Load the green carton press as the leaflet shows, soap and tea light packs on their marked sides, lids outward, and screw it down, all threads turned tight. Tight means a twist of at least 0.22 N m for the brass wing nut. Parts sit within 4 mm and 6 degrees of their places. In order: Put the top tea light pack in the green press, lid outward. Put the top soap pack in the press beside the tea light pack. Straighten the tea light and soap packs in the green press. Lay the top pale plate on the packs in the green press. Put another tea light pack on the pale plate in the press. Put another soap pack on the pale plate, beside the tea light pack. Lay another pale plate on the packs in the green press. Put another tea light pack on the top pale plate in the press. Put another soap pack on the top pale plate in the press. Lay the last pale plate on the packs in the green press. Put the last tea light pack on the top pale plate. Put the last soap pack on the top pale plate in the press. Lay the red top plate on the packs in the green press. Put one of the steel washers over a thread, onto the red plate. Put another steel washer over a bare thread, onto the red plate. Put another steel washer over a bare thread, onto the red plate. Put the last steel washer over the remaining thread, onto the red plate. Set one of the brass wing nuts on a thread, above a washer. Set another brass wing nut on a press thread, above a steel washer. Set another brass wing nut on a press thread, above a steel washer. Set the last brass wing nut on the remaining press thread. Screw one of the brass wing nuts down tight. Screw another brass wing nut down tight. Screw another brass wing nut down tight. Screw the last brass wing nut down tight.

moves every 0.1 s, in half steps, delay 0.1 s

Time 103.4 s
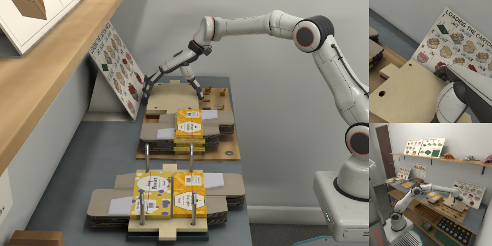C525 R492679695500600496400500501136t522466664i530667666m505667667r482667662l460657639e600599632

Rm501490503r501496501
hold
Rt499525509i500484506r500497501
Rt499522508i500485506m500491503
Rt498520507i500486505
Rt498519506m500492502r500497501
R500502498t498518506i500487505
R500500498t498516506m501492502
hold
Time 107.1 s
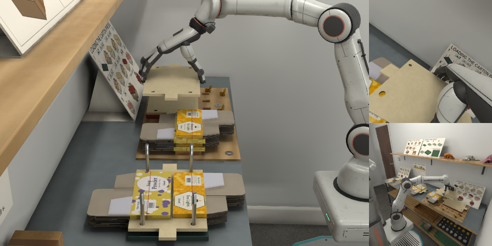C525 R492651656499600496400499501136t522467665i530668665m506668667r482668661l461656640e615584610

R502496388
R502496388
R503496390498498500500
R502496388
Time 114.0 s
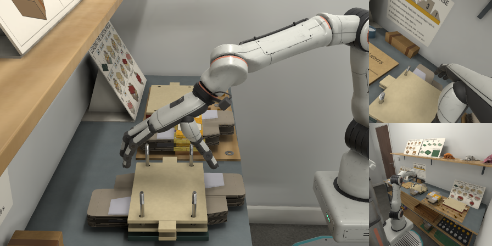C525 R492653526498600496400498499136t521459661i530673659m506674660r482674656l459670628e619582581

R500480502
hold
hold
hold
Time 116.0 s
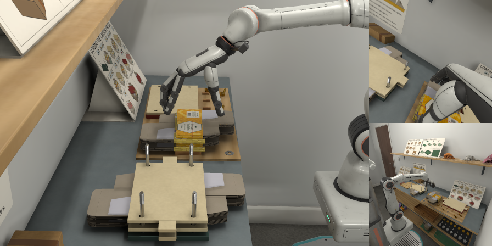C525 R510648600496599488400496500124t521497678i529638680m506647677r482651672l460648645e647579592

R516540562
R510538541
R505522519
hold
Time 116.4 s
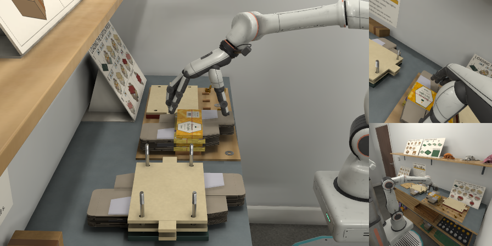C525 R513656612496599487400496501136t521483675i529649677m506650677r482651672l460648645e645579592

hold
hold
hold
hold
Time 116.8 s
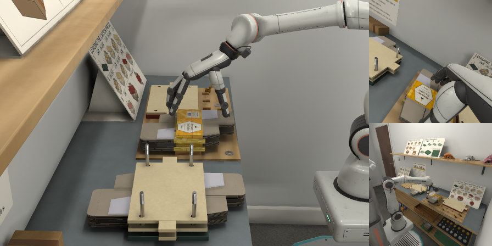C525 R513656613496599488400496501136t521483675i530649677m506650677r482651672l460648645e645579592

R500500498
R499500496
hold
hold
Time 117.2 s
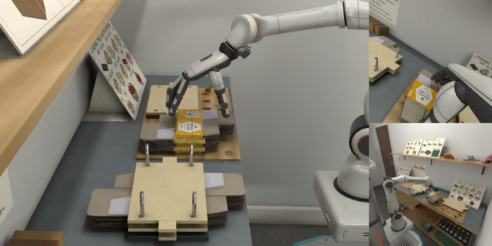C525 R513657612496599488400496501136t521483675i530649677m506650677r482651672l460648645e645579592

hold
R500524500
R498548500498500500500
R498554500
R500542502
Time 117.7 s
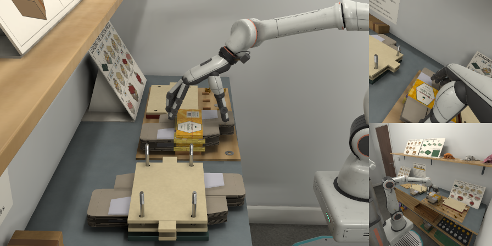C525 R512663612496599487400497501136t521483675i530649677m506650677r482651672l460648645e643579593

R502524501
hold
hold
Rt500503501i500497501m500497500r500496500l500498501
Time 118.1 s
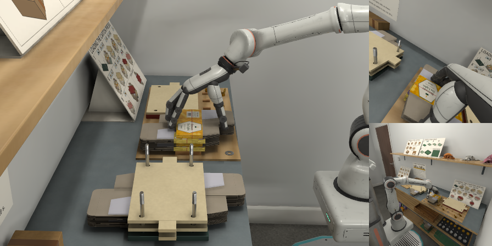C525 R512668612496599487400496501136t521483675i530649677m506650677r482651672l460648645e643579593

Rt500508502i500491502m500492501r500491500l500494503
Rt500511502i500488501m500489501r500488500l501493504
Ri500492500m500494500r500494500
Rt500501500i500506498m500495500r500495500
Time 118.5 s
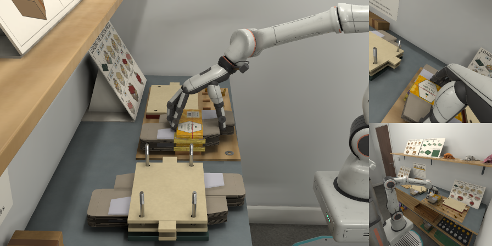C525 R512667612496599487400496501129t521490676i529640678m506641678r482640672l461642649e643579593

Rm500495500r500499501l500497501
Rt500509502i500495501m500498500r500498501l500496502
Rt500519503i500487502m500497500r500497501
Rt500524503i500486502m500496500r500498500
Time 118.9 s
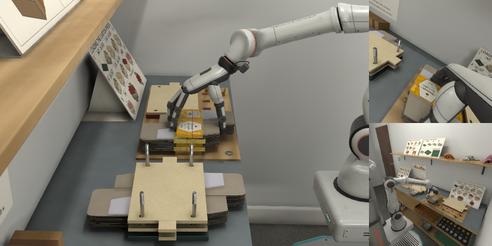C525 R512668612496599487400496501128t522491676i529640678m506640678r482640673l461638651e643579593

R500500500m500494501r500497500
R500496500t499520503
R502478500r500496501
R502452500
R501422498
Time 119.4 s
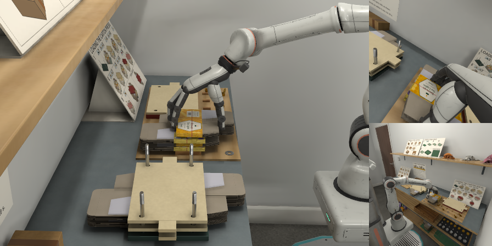C525 R512666612496599487400496501126t522493677i529640678m506640678r482640672l461637651e643579593

R500406492
R499416465
R500438434500498498500
R500468411
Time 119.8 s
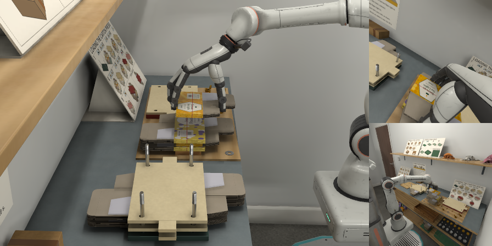C525 R512647607496599487400496501126t522493677i529640678m506640678r482640673l461637651e648579591

R499488399
R501498397
R501498397
R499498399t498519502r501497500
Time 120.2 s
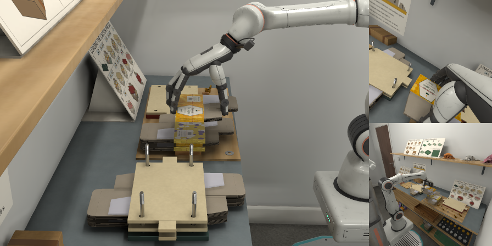C525 R512645587497599488400497501126t522493677i529640678m506640678r482640673l461637651e651579592

R499498399498498500500
R499498399
R501498399
R502500401
